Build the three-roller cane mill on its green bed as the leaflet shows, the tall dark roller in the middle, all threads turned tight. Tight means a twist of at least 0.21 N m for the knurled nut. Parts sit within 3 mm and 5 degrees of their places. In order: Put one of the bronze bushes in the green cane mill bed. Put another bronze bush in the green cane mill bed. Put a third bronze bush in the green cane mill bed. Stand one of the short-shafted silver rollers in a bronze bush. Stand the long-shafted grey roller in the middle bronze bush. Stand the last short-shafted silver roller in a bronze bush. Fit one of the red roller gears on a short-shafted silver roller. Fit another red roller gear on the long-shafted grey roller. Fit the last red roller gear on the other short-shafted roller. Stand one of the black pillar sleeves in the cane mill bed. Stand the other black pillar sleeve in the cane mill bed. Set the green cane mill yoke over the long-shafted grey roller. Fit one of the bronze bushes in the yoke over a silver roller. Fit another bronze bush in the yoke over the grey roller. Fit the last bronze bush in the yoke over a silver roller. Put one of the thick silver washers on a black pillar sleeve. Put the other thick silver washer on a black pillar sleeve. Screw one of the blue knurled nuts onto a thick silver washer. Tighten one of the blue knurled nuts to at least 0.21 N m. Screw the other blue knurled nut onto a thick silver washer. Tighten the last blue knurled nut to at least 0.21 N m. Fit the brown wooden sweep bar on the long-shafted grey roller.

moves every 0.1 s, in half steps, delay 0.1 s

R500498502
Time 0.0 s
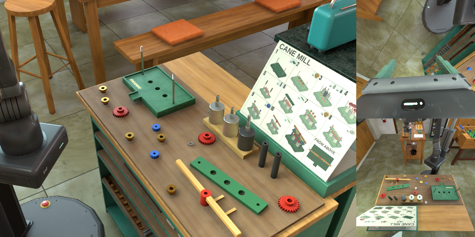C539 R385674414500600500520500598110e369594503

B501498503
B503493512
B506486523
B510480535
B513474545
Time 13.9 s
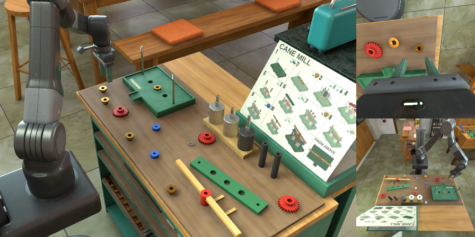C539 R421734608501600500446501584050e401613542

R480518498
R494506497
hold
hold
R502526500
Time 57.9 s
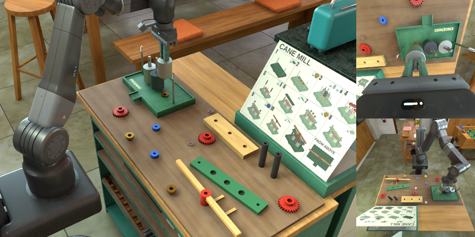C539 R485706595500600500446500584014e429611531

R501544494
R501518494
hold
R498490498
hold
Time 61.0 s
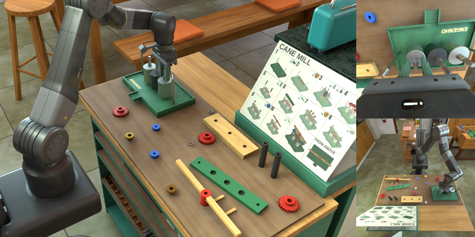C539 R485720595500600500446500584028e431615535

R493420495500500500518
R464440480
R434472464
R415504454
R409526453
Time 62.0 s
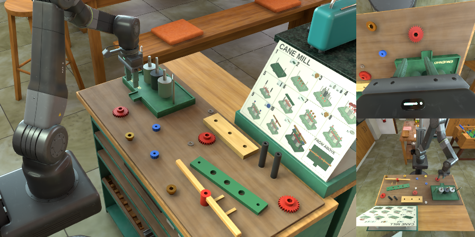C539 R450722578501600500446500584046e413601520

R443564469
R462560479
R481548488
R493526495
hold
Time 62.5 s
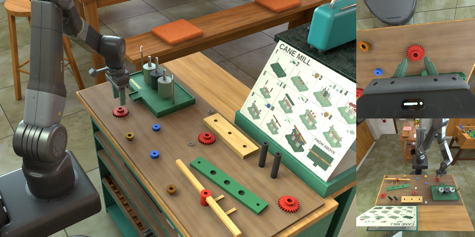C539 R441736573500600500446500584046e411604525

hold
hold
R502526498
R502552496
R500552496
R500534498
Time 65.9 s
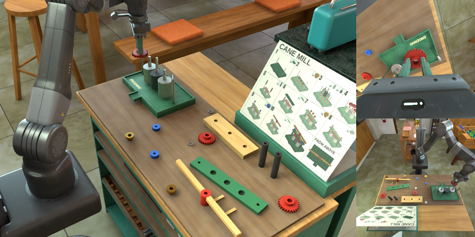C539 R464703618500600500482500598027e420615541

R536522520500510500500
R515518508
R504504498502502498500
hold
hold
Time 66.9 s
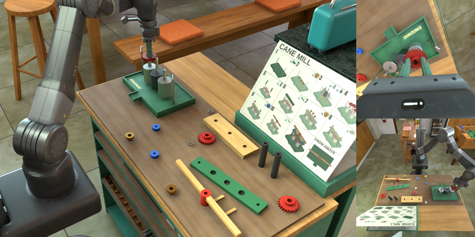C539 R468714621501600500487500599027e424621547

R500524498
R498518496
R498520498
R498516498
R500508498
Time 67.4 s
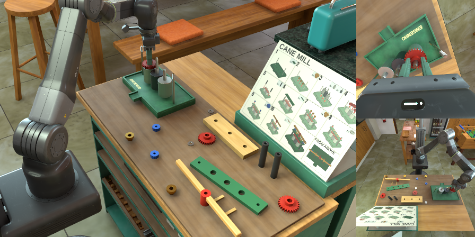C539 R469721621501600500487500599027e424623549

R500502498
hold
hold
R498500498500500500512
hold
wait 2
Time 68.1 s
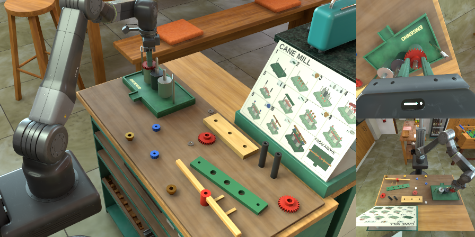C539 R468721621501600500487500599039e424624549

R500498496
hold
hold
hold
R498476498
R498450498500496500500
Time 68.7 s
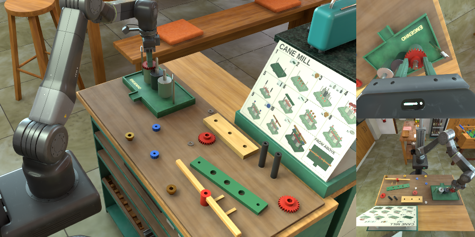C539 R469721621501600500487500599039e424623548

R500422498502494500500
R503408492500492500507
R515406472500490500500
R530418449500490500500
R547440427500490500500
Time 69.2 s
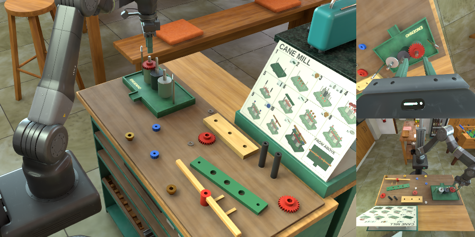C539 R471700617501600500480500598039e423615540

R555466412500490500500
R560486404500490500500
R560496404500490500500
R560504404498490500500
R560512404498490500500
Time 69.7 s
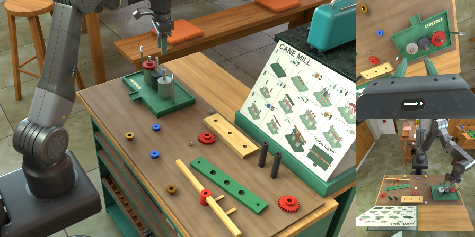C539 R486694594500600501471499596046e428608526

R561518407500490500500
R559522406500490500500
R557526408500490500500
R557532408498490500500
R557538410498490500500
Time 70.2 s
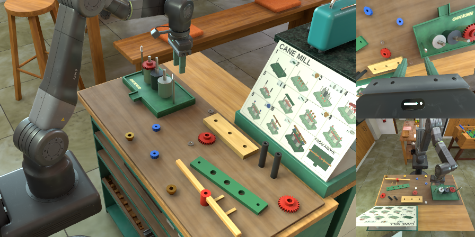C539 R502700569500600501462499592046e435606516

R557542412500490498500
R552548416500490498500
R550554417500490500500
R549562423498490500500
R545570429498490498500
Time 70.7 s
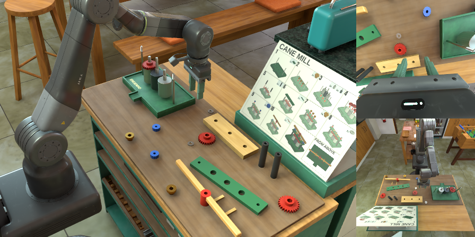C539 R517713547500600501453499588046e446609512

R537578442500490498500
R528580455500492500500
R515570472500494500500
R506554487500494498500
R501528494
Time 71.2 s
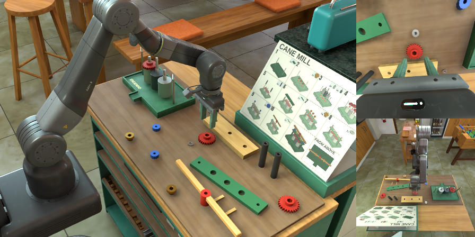C539 R525735535500600501446499584046e457616512

R498510498
hold
hold
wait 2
R498498502
hold
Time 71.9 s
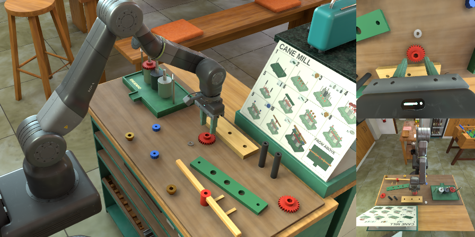C539 R525736534500600501446500584046e458617513

R498498502
hold
hold
hold
R498526498
R496552498
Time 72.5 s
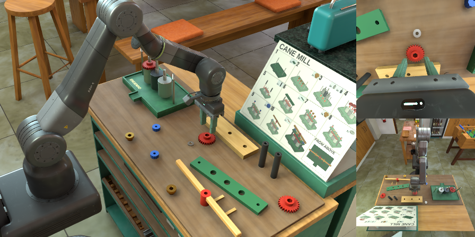C539 R525738535501600501446500584046e459618513

R496552498
R498532498
R498514498
R498504500
hold
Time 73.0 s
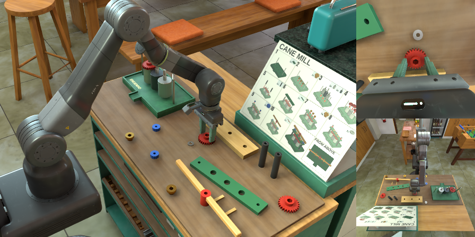C539 R525746535500600501446500584046e462622515

R498498500500500500460
R498498500500500500460
R498498500500500500460
hold
R498498498500500500472
hold
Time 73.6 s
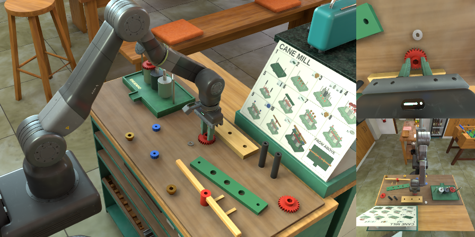C539 R525746535500600500446500584027e462622516

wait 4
R498476500
R498452502
R493424507500498500500
R488406515500496500500
R481398528500494500500
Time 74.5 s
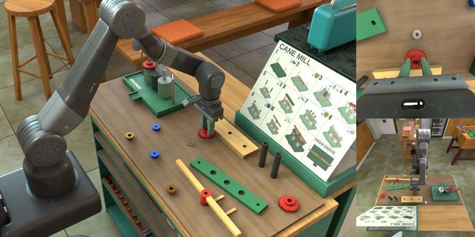C539 R524735536500600500445500583027e455615512

R473400539500494500500
R466408552500496500500
R458416562500496500500
R451428571500494500500
R449436576500494500500
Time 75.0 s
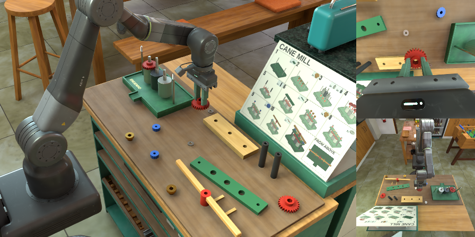C539 R516710549501600500441500581027e441607512

R446444580500496500500
R444452584500496500500
R441462588502494500500
R439470589502494500500
R439476589
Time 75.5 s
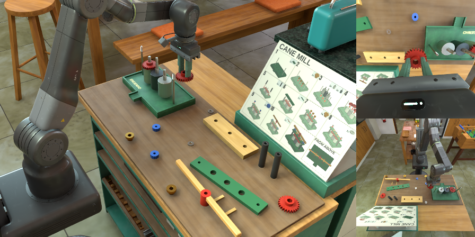C539 R501698572501600500437500578027e432606518

R439482591500496502500
R439490591500494502500
R439496589502494500500
R439506585
R446514578502498500500
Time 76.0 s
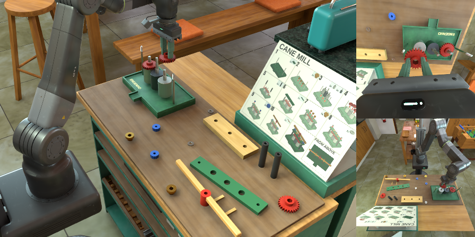C539 R485695597500600500434500575027e427610530

R461522558500496500500
R474526535500496500500
R486516514
hold
hold
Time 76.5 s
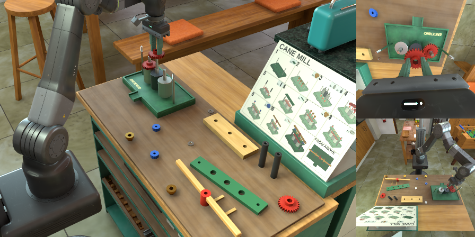C539 R477701609500600500432500573027e425614536

hold
R500498498
hold
R500498496
R501498494
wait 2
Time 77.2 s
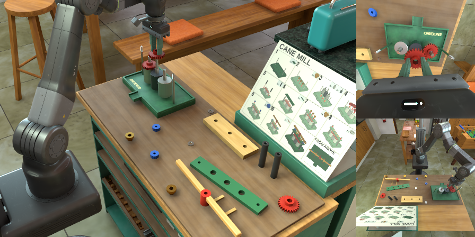C539 R477701608500600500432500573027e426614536

hold
R498504498
R498514498
R498532498
R500546498
R500554498
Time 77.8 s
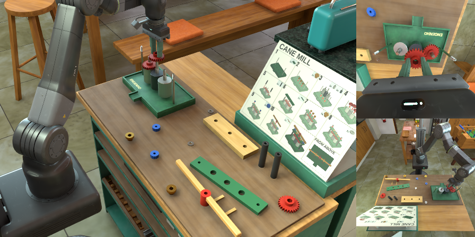C539 R477707608500600500432500573027e426615538

R500552496
R498538496
R498522496
R498518498
R500522498
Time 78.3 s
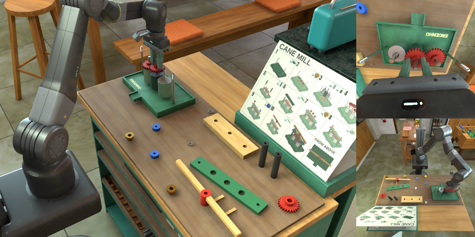C539 R477718608500600500432500573027e428618541

R500518498
R498510496
hold
hold
R500500498
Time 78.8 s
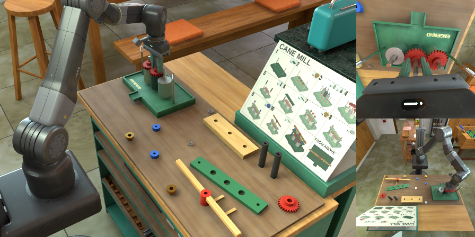C539 R477721608500600500432500573027e428619542

hold
R500502498500500500512
hold
hold
hold
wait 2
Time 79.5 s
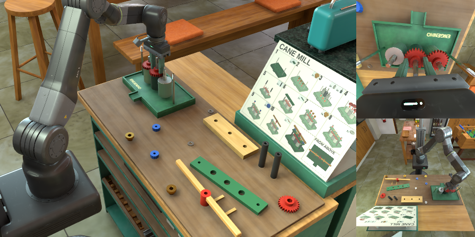C539 R477722608500600500432500573039e428619542

hold
hold
hold
R498496498
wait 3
R500474496
R500448496
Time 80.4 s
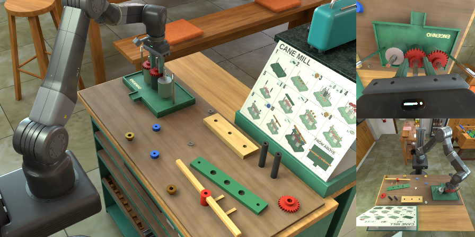C539 R477721608500600500432500573039e428618542

R498420496
R503408490500500500507
R520412468
R541428440500502500500
R556450420
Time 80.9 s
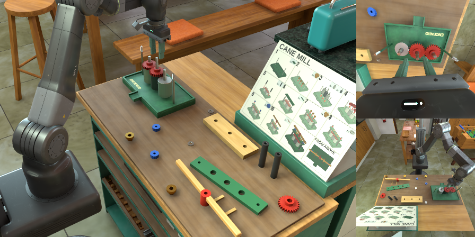C539 R481699602500600500433500574046e427611532

R561468411500502500500
R563480407500504500500
R566486405
R566492405500502500500
R565496407500502500500
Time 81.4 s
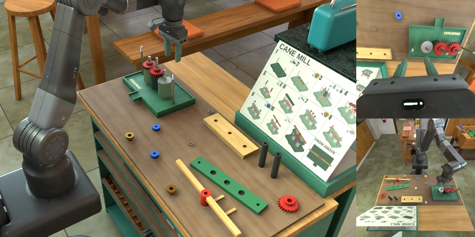C539 R497694580500600501434499575046e432606519

R565500407498504500500
R565502407
R563504407500504498500
R563504407
R564506405498502500500
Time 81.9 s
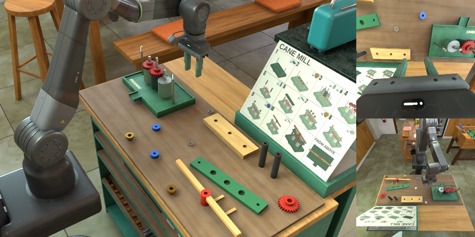C539 R514694556500600501437499577046e439605510

R565510407498502500500
R565512409500504500500
R563512409
R563514407498502498500
R563518407498504498500
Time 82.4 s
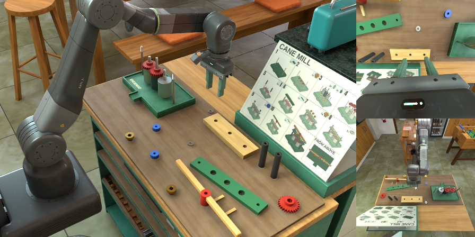C539 R532697531500600501438499579046e450609503

R563518409
R563520411500502500500
R563520411500502500500
R561524411500504500500
R561526411498504498500
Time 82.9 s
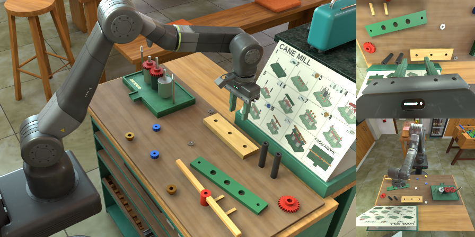C539 R550703507500600501440499580046e464616495

R561528411
R561530413500502498500
R561532413500504500500
R559536414
R558542416498502498500
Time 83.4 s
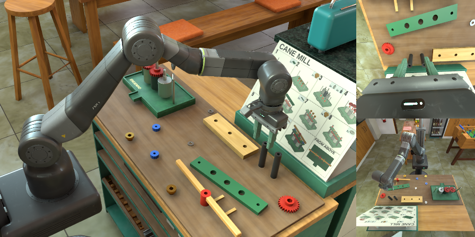C539 R567712483499600501443499582046e479629486

R556548420500504498500
R553554424
R548562431
R539566442
R525562463498502498500
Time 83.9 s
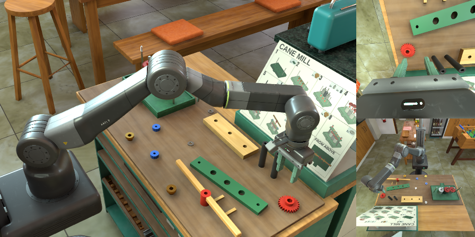C539 R582727462500600501444499583046e493649477

R510552481498504498500
R501528492
R498508498
R498498500500500500500
hold
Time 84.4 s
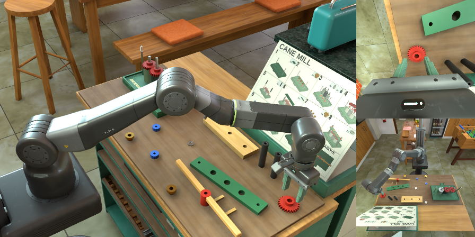C539 R584736458500600500446500584046e496654475

hold
hold
hold
R496496503
R495496505
hold
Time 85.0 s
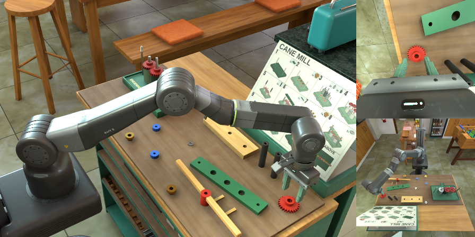C539 R584736459500600500446500584046e496653476

hold
hold
R498526502
R498552504
R498552504
R498530502
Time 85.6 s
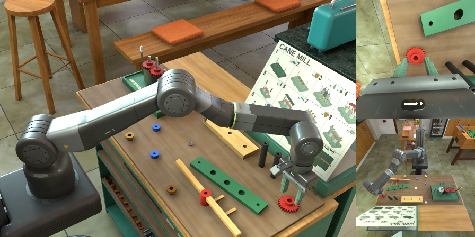C539 R584743459500600500446500584046e497657476

R496512500
R496502500
hold
R498498502500500500460
R498498502500500500460
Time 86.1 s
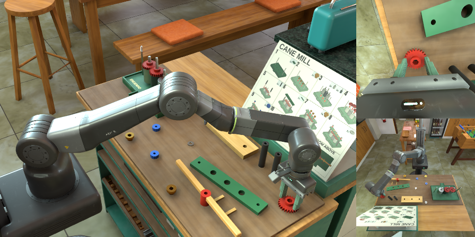C539 R584746459500600500446500584046e498657476

R498498500500500500460
hold
R498498500500500500460
R498498502500500500472
hold
hold
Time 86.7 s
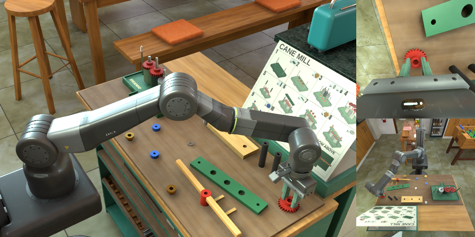C539 R584746459500600500446500584027e498658476

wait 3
R494474503
R489452507500498500500
R473430523500494498500
R455426539500492500500
R441426555500492500500
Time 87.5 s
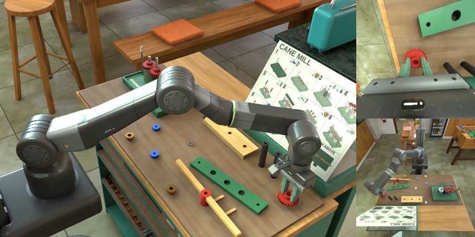C539 R581736462500600501443500582027e492646478

R432436562500492500500
R427444568500492500500
R425450572500492500500
R427454576500492500500
R426458578500492502500
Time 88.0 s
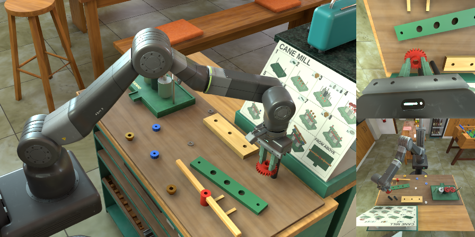C539 R563721480501600500437500578027e475624487

R426460578500492502500
R426464580500492500500
R428464582500492500500
R428466582500492500500
R430468584502492500500
